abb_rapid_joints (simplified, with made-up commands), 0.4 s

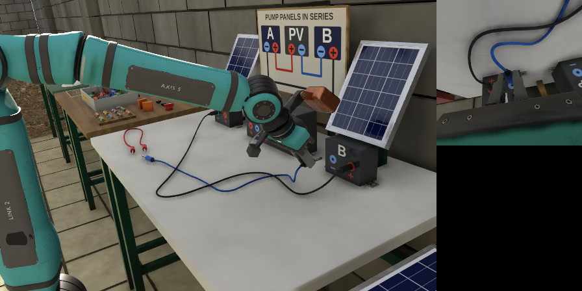R joints 19 -4 114 19 38 -32, 697 -169 64, 57 2 -82, -2 100 1, 15. Camera 116 -856 459, 42 84 -35, 87 -48 -10
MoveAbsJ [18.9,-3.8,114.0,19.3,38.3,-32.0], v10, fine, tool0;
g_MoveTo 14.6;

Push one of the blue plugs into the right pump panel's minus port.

MoveAbsJ [18.2,-1.6,113.0,17.5,36.2,-29.5], v80, fine, tool0;
g_MoveTo 0.3;
